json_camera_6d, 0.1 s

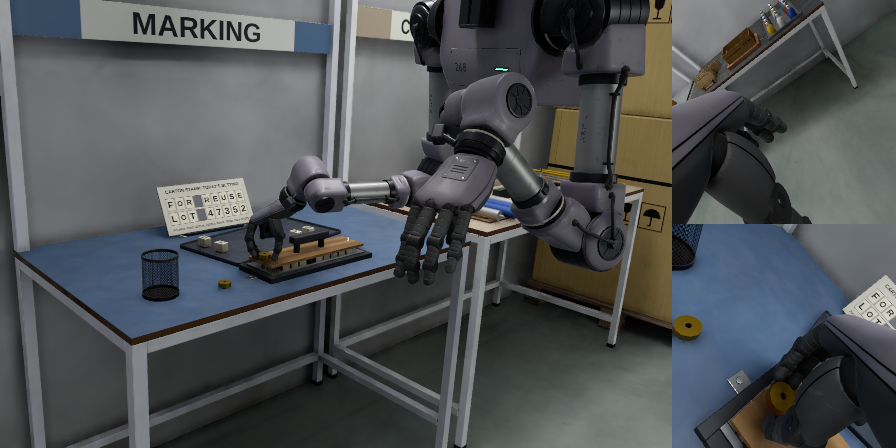R -166 69 1443, -4 96 27, -91 -15 38, 34, tips 14 23 124, 23 72 125, 5 72 125, -12 42 60, -27 39 55. L 124 46 783, -5 97 25, 65 -16 74, 96, tips 15 12 123, 26 -105 124, 5 -106 125, -16 -106 122, -40 -102 103. Base. Camera 501, 5 -96 -26
{"right": {"position": [-0.166, 0.069, 1.443], "rotation": [-0.408, 0.227, -0.884, -0.912, -0.149, 0.383], "gripper": 0.034, "thumb": [0.014, 0.023, 0.124], "index": [0.023, 0.072, 0.125], "middle": [0.005, 0.072, 0.125], "ring": [-0.012, 0.042, 0.060], "little": [-0.027, 0.039, 0.055]}, "left": {"position": [0.124, 0.046, 0.783], "rotation": [-0.759, -0.205, 0.617, 0.648, -0.160, 0.744], "gripper": 0.096, "thumb": [0.015, 0.012, 0.123], "index": [0.026, -0.105, 0.124], "middle": [0.005, -0.106, 0.125], "ring": [-0.016, -0.106, 0.122], "little": [-0.040, -0.102, 0.103]}, "base": [0.000, 0.000, 0.000]}

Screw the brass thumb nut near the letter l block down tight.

{"right": {"position": [-0.165, 0.068, 1.443], "rotation": [0.051, 0.260, -0.964, -0.998, -0.032, -0.061], "gripper": 0.034, "thumb": [0.015, 0.022, 0.124], "index": [0.022, 0.072, 0.125], "middle": [0.005, 0.071, 0.125], "ring": [-0.012, 0.041, 0.065], "little": [-0.027, 0.038, 0.059]}, "left": {"position": [0.124, 0.046, 0.783], "rotation": [-0.759, -0.205, 0.617, 0.648, -0.159, 0.745], "gripper": 0.096, "thumb": [0.015, 0.012, 0.123], "index": [0.026, -0.105, 0.124], "middle": [0.005, -0.106, 0.125], "ring": [-0.016, -0.106, 0.122], "little": [-0.040, -0.102, 0.103]}, "base": [0.000, 0.000, 0.000]}
